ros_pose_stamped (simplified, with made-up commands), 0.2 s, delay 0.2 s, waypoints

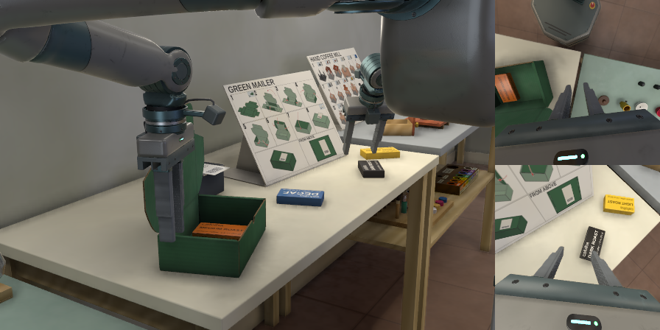R 600 -526 867, 37 -28 -89, -61 -79 0, 69. L 399 279 916, 0 0 -100, -53 85 0, 30. Base. Camera -336 817 1278, 69 -67 -27, -70 -72 -2
right_pose: {position: {x: 0.6000, y: -0.5263, z: 0.8673}, orientation: {x: 0.920, y: -0.311, z: 0.226, w: 0.076}}
right_gripper: {position: 0.0687}
left_pose: {position: {x: 0.3994, y: 0.2788, z: 0.9165}, orientation: {x: 0.275, y: -0.961, z: 0.001, w: 0.001}}
left_gripper: {position: 0.0304}
base: {forward: 0.0000, left: 0.0000, turn_left: 0.000}

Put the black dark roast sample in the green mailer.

right_pose: {position: {x: 0.6060, y: -0.5979, z: 0.8600}, orientation: {x: 0.892, y: -0.380, z: 0.223, w: 0.097}}
left_pose: {position: {x: 0.3992, y: 0.2787, z: 0.9166}, orientation: {x: 0.274, y: -0.962, z: -0.005, w: 0.003}}
base: {forward: 0.0004, left: -0.0004, turn_left: 0.000}
